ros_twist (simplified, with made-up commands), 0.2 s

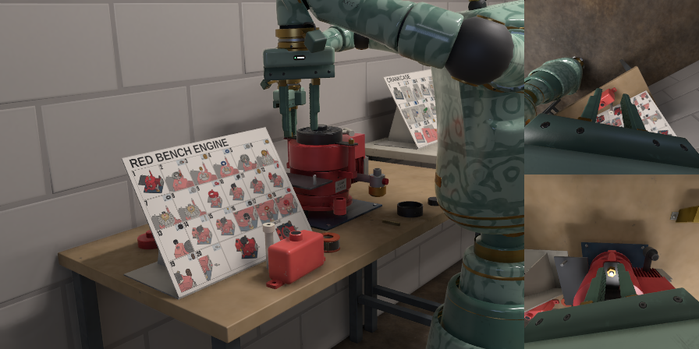R 503 -285 979, 1 1 -100, -41 -91 -1, 22. L 468 399 1111, 1 -1 -100, 100 10 1, 34. Base. Camera 458 1359 1263, 8 -97 -24, -100 -7 -5

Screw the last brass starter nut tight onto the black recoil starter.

right_twist: {linear: {x: -0.001, y: -0.002, z: -0.002}, angular: {x: 0.00, y: 0.01, z: 0.02}}
right_gripper: {position: 0.022}
left_twist: {linear: {x: 0.000, y: 0.000, z: 0.000}, angular: {x: 0.00, y: 0.00, z: 0.00}}
left_gripper: {position: 0.034}
cmd_vel: {linear: {x: 0.000, y: 0.000}, angular: {z: 0.00}}
